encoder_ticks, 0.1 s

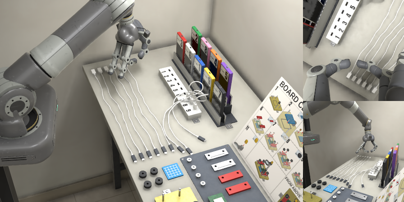R joints -27 61 50 86 136 -78 76, 446 505 94, 22 -11 -97, -72 -68 -9, 15, tips 0 -20 158, 30 124 157, 0 18 160, -30 123 158. Torso joints 843. Base. Camera 361 -1024 1251, 7 74 -67, 100 -9 1
1743,2742,2622,3021,3598,1161,2918,15,0,-20,158,30,124,157,0,18,160,-30,123,158,843,0,0,2048

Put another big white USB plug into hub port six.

1729,2775,2632,2960,3662,1162,2937,15,0,-20,158,30,124,157,0,18,160,-30,126,155,843,0,0,2048
